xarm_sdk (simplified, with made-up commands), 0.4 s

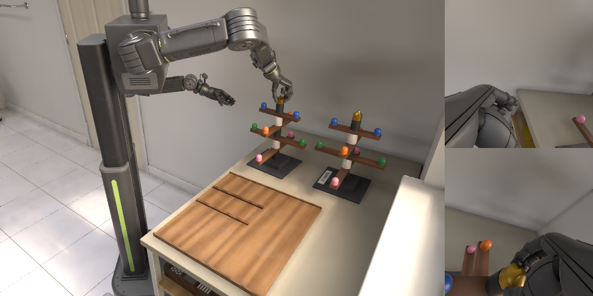R 563 10 303, -1 0 -100, 98 20 -1, 23, tips 12 22 104, 20 58 106, 4 56 105, -8 34 49, -18 33 44. L 370 259 200, 61 -61 -51, -63 -76 16, 81, tips 13 10 103, 18 -89 104, 3 -90 105, -11 -90 102, -24 -88 86. Base. Camera 257 -1151 742, 5 87 -49, 100 -6 -1
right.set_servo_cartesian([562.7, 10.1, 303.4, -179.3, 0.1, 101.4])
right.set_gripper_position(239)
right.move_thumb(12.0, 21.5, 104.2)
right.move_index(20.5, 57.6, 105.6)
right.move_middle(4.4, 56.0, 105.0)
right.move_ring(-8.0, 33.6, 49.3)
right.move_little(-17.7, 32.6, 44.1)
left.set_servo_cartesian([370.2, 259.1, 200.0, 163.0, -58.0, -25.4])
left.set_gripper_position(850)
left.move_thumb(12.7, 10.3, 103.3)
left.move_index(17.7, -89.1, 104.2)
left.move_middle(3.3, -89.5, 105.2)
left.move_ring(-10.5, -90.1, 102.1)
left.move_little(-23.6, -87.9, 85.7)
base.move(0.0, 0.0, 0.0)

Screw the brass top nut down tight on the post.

right.set_servo_cartesian([562.9, 12.6, 304.6, -180.0, 0.1, 57.9])
right.set_gripper_position(84)
right.move_thumb(15.4, 41.9, 97.8)
right.move_index(18.3, 44.8, 102.5)
right.move_middle(4.5, 47.6, 101.9)
right.move_ring(-8.0, 34.1, 48.4)
right.move_little(-17.6, 33.6, 43.4)
left.set_servo_cartesian([370.3, 260.5, 199.7, 162.8, -58.0, -25.3])
